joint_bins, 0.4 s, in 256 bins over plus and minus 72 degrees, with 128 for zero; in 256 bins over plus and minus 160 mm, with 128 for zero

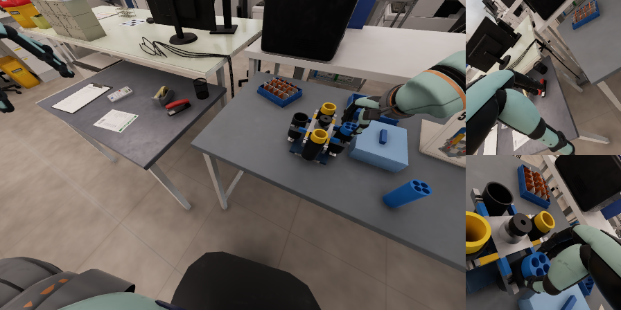R joints 100 75 -80 112 -129 70 -144, 565 -190 122, 1 -1 -100, 98 21 1, 33, tips 12 16 104, 18 61 105, 3 61 105. L joints -26 95 91 120 150 -125 78, 319 389 324, 0 0 -100, -100 0 0, 81, tips 13 10 103, 18 -89 104, 3 -90 105. Torso joints 182. Base. Camera 177 23 440, 56 20 -80, 26 -96 -5

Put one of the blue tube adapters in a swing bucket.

128 128 128 128 128 128 128 127 128 125 128 128 133 128 128 132 128 128 128 128 128 128 128 128 255 128 128 128 128 128 128 128 128 128 128 128 128 128
